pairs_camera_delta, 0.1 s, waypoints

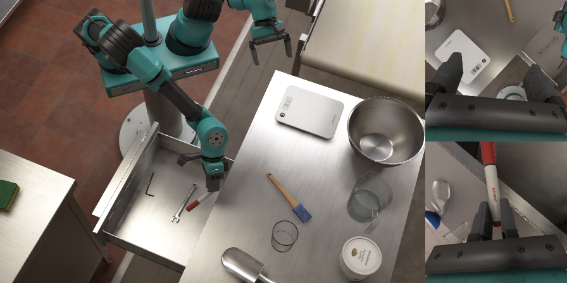R 0 146 1675, 0 90 43, -20 -42 88, 16. L 186 -264 1595, 22 91 34, -97 24 -1, 94. Camera 1774, 0 -48 -88

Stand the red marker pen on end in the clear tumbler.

R: position x=+36 y=+4 z=-50 rotation rx=-1.7 ry=+13.0 rz=-0.2 grip=-16 | L: position x=+0 y=+0 z=+0
